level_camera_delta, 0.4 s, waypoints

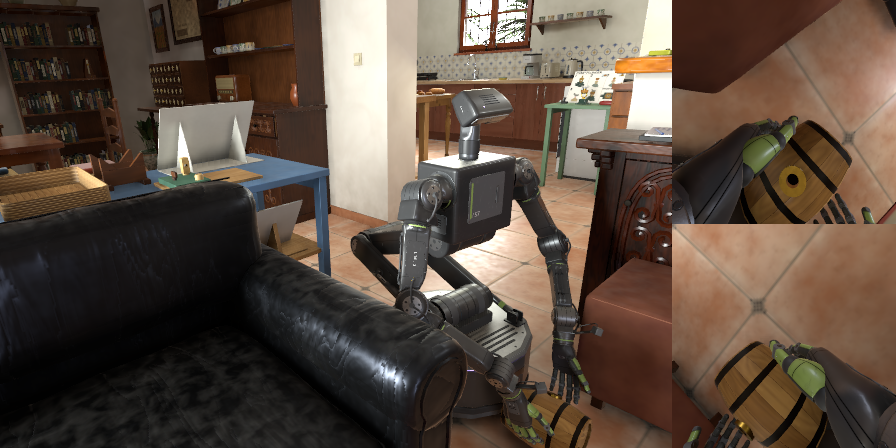R 545 965 1031, 74 45 50, -18 85 -50, 24, tips 69 87 87, 31 122 115, 6 130 121, -20 122 116, -44 104 100. L 662 965 1128, -57 44 -69, -51 -85 -13, 23, tips 68 -88 86, 31 -121 115, 5 -130 121, -20 -122 116, -44 -104 100. Base. Camera 1135, -1 33 94, 100 4 0

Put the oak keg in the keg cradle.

R503549504500500501499t500501500i500499500m500500500r500500500l500500501 L490572493501499500500t500500500i500500500m500500500r501501500l500500500 B500500500
